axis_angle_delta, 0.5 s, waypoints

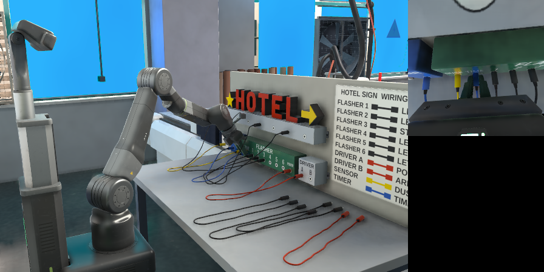R 716 194 930, 56 0 -83, 0 -100 0, 12. Base. Camera -210 -1261 1383, 44 87 -21, 89 -45 -2

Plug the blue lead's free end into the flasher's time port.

position: -0.1 -0.1 -0.1; rotation: 0.14 -0.97 0.22 0.8; gripper: 2.7
base: 0.1 0.0 -0.1
